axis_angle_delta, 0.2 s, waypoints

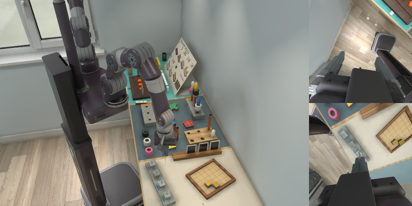R 133 -516 1023, 1 1 -100, 81 -59 0, 4. L 172 528 1133, 0 0 -100, 0 -100 0, 94. Base. Camera -338 -1222 1978, 41 68 -61, 84 -54 -4

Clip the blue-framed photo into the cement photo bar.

right position: -3.3 -1.9 -2.9; rotation: -0.04 0.01 1.00 16.5; gripper: 0.4
left position: 0.0 0.0 0.0
base: 0.0 0.0 0.0
